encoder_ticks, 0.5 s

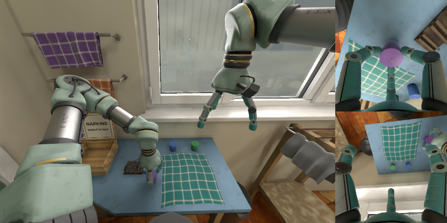R joints 128 -3 -94 64 -97 126 115, 446 82 368, 0 0 -100, 0 100 0, 142, tips 0 -82 147, 71 41 147, -71 41 147. L joints -49 124 33 140 -112 71 154, 321 291 56, 0 0 -100, -18 98 0, 44, tips 0 31 146, 26 -15 146, -25 -15 146. Torso joints 266. Base. Head 34 28. Camera 101 54 550, 73 49 -47, 56 -83 0
3509,2010,981,2777,943,3482,3362,142,0,-82,147,71,41,147,-71,41,147,1489,3455,2421,3644,778,2851,3803,44,0,31,146,26,-15,146,-25,-15,146,266,0,0,2048,2435,2365

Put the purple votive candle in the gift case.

3509,2009,981,2777,943,3482,3362,142,0,-82,147,71,41,147,-71,41,147,1715,3348,2341,3624,873,2998,3606,30,0,23,144,16,-9,142,-15,-8,141,266,0,0,2048,2435,2365
